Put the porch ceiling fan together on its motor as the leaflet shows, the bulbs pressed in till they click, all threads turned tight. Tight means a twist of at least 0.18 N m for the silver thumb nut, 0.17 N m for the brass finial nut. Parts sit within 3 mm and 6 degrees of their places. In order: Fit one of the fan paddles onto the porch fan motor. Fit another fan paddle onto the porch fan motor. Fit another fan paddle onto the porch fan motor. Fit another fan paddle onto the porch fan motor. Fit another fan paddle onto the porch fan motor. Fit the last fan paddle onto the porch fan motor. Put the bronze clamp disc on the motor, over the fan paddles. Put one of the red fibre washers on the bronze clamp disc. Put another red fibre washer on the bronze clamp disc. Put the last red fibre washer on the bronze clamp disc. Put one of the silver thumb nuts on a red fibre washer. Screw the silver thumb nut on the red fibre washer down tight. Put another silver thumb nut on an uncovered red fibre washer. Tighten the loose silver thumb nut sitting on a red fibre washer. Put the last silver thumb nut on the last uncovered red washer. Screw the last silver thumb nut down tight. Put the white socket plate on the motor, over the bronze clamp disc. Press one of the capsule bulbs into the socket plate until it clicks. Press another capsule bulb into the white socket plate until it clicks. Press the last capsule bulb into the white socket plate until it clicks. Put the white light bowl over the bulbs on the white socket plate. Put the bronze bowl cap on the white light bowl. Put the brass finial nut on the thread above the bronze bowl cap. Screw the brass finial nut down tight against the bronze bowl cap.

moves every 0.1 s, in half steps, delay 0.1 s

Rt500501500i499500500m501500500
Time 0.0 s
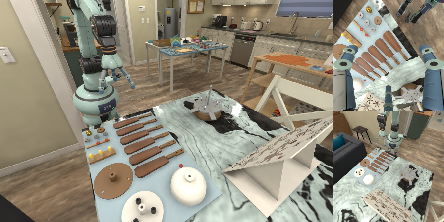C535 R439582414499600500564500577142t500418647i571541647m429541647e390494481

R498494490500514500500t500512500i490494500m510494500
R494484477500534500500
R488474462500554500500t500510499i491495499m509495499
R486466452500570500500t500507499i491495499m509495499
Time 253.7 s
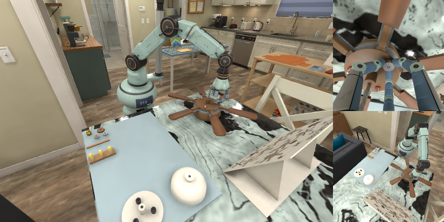C535 R578623447500600500535500406018t500483646i515509645m486510646e508525483

Rt501524486i468490479m523475479
hold
hold
R500498500500494500500t500513493i483494491m514489491
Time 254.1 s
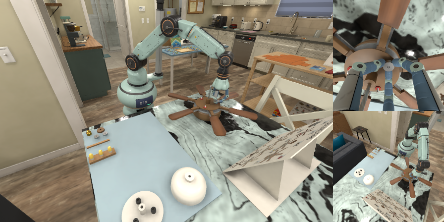C535 R578623447500600500535500406018t500483646i515509645m485509646e508525483

R500498500500486500500t500501500i499500500m501501500
R500498500500478500500t500498500i502501500m499502500
R500498498500472500500t500496500i503502500m497502500
R500496498500472500500i503502499
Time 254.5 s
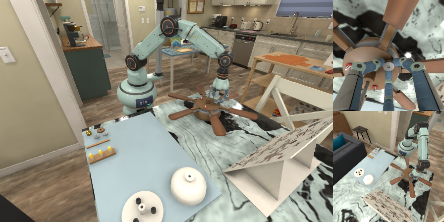C535 R578623446500600500547500412023t500481646i517510646m483510646e508525483

R500494500500478500500m498501500
R500494502500488500500i501500500m499501500
Rt500499500i501500501m498501500
Rt500498500
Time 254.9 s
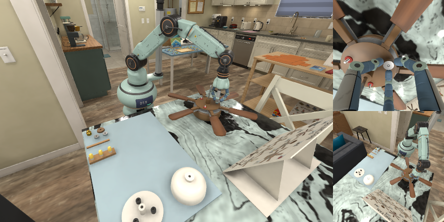C535 R578622446500600500558500419028t500478646i520511645m481511646e507525483

Ri501501501
R500498500t500498500i501501500m498501500
R500488500i501501500
R500474500
R500448500
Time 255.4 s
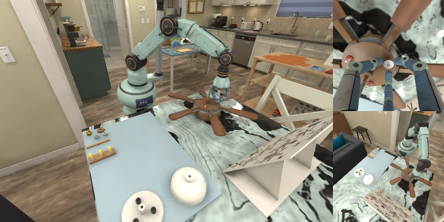C535 R578620446500600500558500419033t500476646i521512646m479513646e507524483

R500420500
R500406500
R496404499
R478406493500502502500
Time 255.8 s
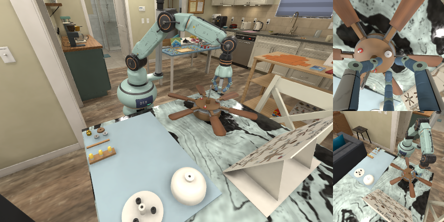C535 R578603446501600500558500419033t500476646i521513646m479513646e504520485

R455412485500506502500
R425440474500514500500
R398470464500518500500
R384492459500520502500
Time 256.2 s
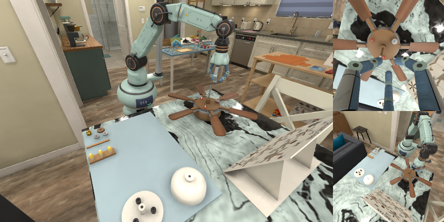C535 R565587442501600500552499415033t500476646i521513646m479513646e494511487

R382504460500520502500
R383514462500520502500
R382520460500520502500
R382522460500520502500
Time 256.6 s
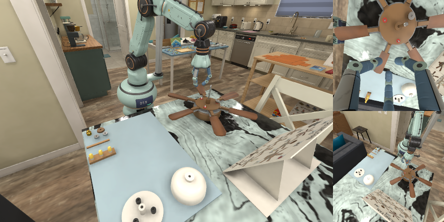C535 R539589434500600500539500408033t500476646i521513646m479513646e478502489

R383526462500520502500
R383528462499520502500
R384528459498520500500
R384528459498520500500
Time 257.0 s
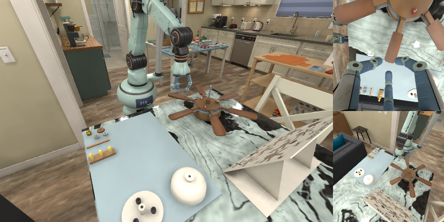C535 R513594425500600500524500403033t500476646i521513646m479513646e468498490

R384528459499520502500
R382528460500520502500
R383528462500520502500
R382528460499520502500
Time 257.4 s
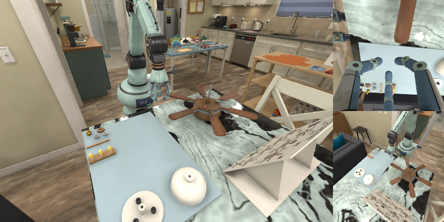C535 R487600417501600501509500400033t500476646i521513646m479513646e461497489

R384530459499520502500
R384530459499520502500
R382528460499520502500
R382528460499520502500
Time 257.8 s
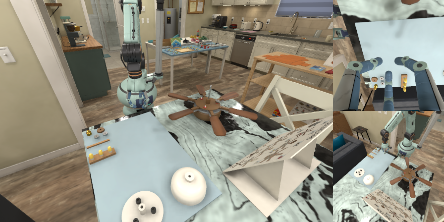C535 R462607409501600500493500400033t500476646i521513646m479513646e455499483

R382530460500520502500
R382530460500520502500
R382528458499520502500
R382528460499520502500
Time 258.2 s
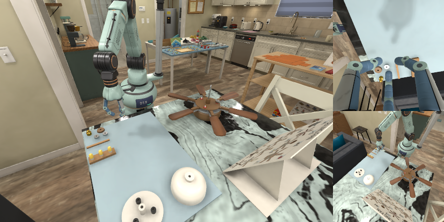C535 R436613400501600500478501402033t500476646i521513646m479513646e448503473

R385532461499520502500
R396544465499518502500
R414554470500516502500
R450556482
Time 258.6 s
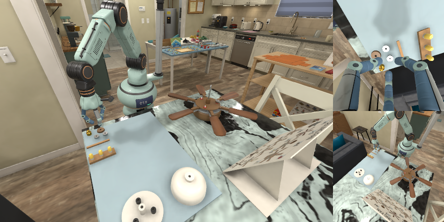C535 R412621393501600500464501407033t500476646i521513646m479513646e437511463

R483552492
R499532496
hold
R500502500498500500500
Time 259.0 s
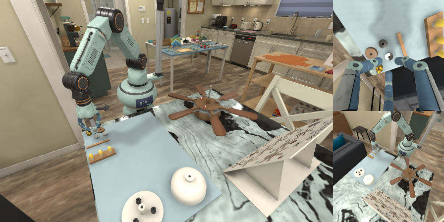C535 R408630391500600501462501407033t500476646i521513646m479513646e433517457

hold
hold
R501520498
R501542498
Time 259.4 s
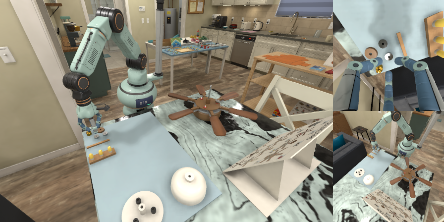C535 R408630391500600500462500407033t500476646i521513646m479513646e433517457

R500548498
R500542500
R500532500
R500524500
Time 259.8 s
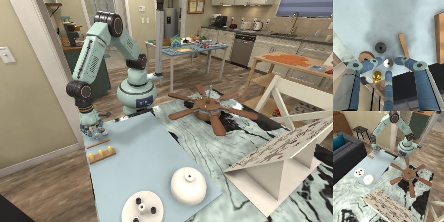C535 R408640391500600500462500407033t500476646i521513646m479513646e432521453

R500514500
hold
hold
hold
Rt500509500i496498500m508495500
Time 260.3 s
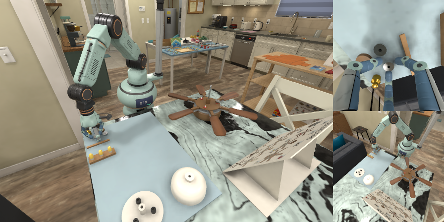C535 R408642391500600500462500407033t500476646i521513646m479513646e431523452

hold
Rt500504500i496498500m503497500
Rt500499500i496497500m499500500
Rt500502500i498498499m503498499
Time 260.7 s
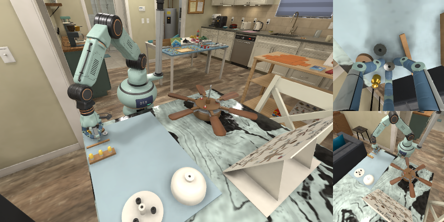C535 R408642391500600500462500407023t500482646i518511647m483510647e431523452

Rt500506498i495496497m508495497
Rt500507497i493496496m509495496
Rt500507497
hold
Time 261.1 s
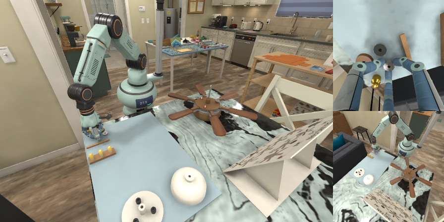C535 R408642391500600500462500407021t500483646i517510646m484509646e431523452

Rt500506498i493496497
hold
hold
R500488500
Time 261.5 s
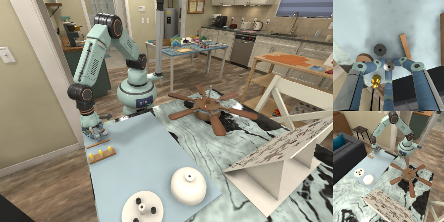C535 R408642391500600500462500407021t500483646i517510646m484509646e431523452

R502472501
R510446506500494500500
R524424512500482500500
R556426525500460500500
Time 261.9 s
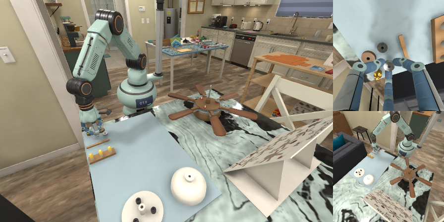C535 R410634391500600500466500406021t500483646i517510646m484509646e432519455

R586442538500438502500
R603456546502426501500t500508497i492495497m510495496
R607464549502422500500t500508496i490494496m511494495
R610466550502420500500t500509496i490494495
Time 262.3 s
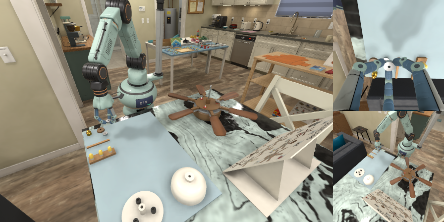C535 R428622400499600500512500401021t500483646i517510646m485510646e442508466

R612468552502418500500
R612468550502418500500
R612468550502420500500
R612468550501420498500
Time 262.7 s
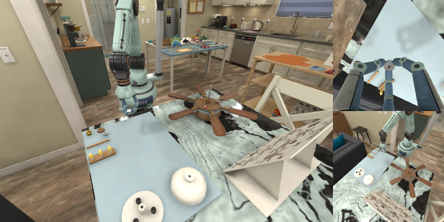C535 R453615411499600500568500427020t500483646i517510646m485510646e452500479

R612468550501420498500
R610468550502420500500
R612468552502418500500
R614468551501418498500
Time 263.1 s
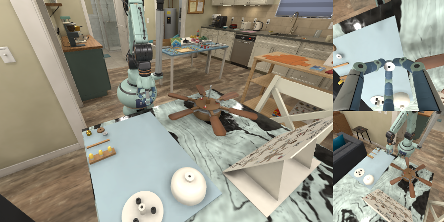C535 R477607422499600500598501479020t500483646i517510646m485510646e457496490

R612468552501418498500
R610468552502420500500
R612466550502420500500
R612468550501420498500
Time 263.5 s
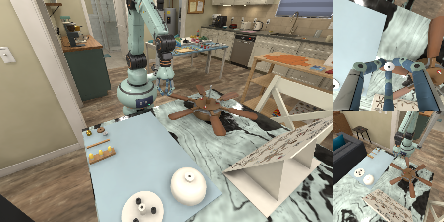C535 R501600433499600500592501539020t500483646i517510646m485510646e460494496

R614468551501418498500
R612468552501418498500
R612468552501418498500
R612468550501420498500
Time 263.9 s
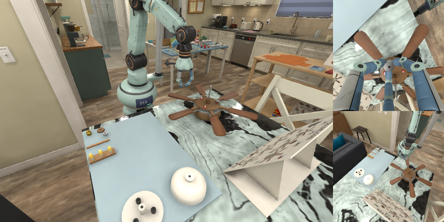C535 R525593444499600500552501585020t500483646i517510646m485510646e466495498

R612468552500420500500
R610472552500420500500i490495495m511493494
R606484549501424498500
R570528532501450498500
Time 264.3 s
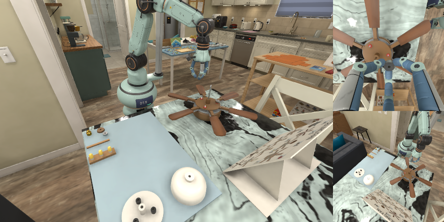C535 R549586455499600499494501600020t500483646i517510646m485509646e476498497

R532574512501478498500
R511592501501492498500
R502588500
R500576500
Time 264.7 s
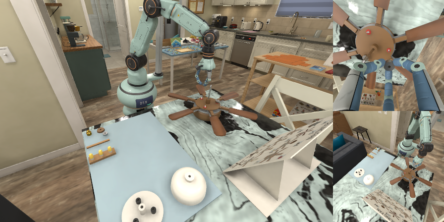C535 R556601458500600500476500597020t500483646i517510646m485509646e485503494

R498558500
R498532500
Rt501507497i492496497m509495496
Rt501506497i493497497m508496496
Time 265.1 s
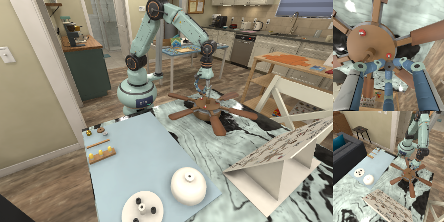C535 R556612459500600500476500597020t500483646i517510646m485509646e489506492

Rt501506497
R500500500t501506497
R502508500
R502518500
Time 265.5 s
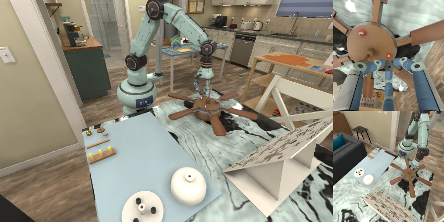C535 R556612459500600500476500597021t500483646i517511646m485510646e489506492

R500526500
R500530498
R500524498
R500516500
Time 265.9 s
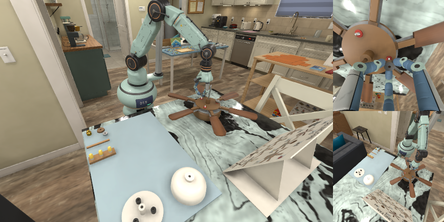C535 R556618458500600500476500597021t500484646i517511646m485510646e491507491

R500512502
R500512500
R500512500
R500512500
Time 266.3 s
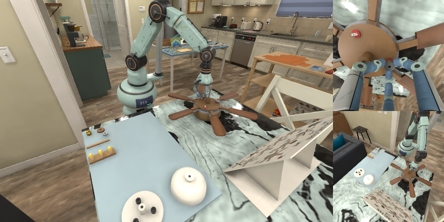C535 R556620458500600500476500597021t500484646i517511646m485510646e492508490

R500510500
R500508500
hold
hold
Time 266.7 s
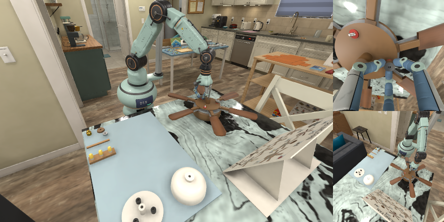C535 R556622458500600500476500597020t500484646i517511646m484510646e493509490

R498502500493502498500t501507497i491495496m511494495
R497504503488506495500t501508497i490494496m512493494
R497504503490514492500t501508497
R497504503492526492500t501508496
